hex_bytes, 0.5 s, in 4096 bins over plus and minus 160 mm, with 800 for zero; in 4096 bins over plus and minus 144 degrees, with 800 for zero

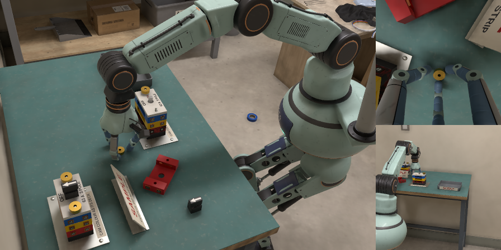R -116 780 738, 0 100 -1, -94 0 -34, 33, tips 0 -24 146, 22 12 147, -22 13 146. Camera 796, 6 68 74, 100 -9 0

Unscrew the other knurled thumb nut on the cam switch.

7FC7FF4887FF800812C33800800800800800800800800800
